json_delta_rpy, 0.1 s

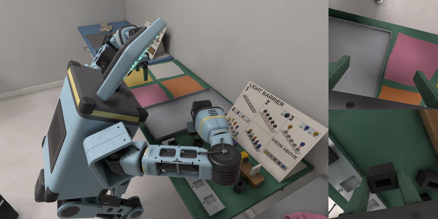R 457 -179 81, 0 -1 -100, 94 -33 0, 44. L 346 236 284, 1 0 -100, 1 100 0, 110. Base. Camera 4 -721 830, 35 70 -62, 89 -45 0

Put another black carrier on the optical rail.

{"right": {"position": {"x": -10.1, "y": -0.1, "z": 0.2}, "rotation": {"roll": -0.2, "pitch": -0.2, "yaw": 3.6}, "grip": 0.34}}
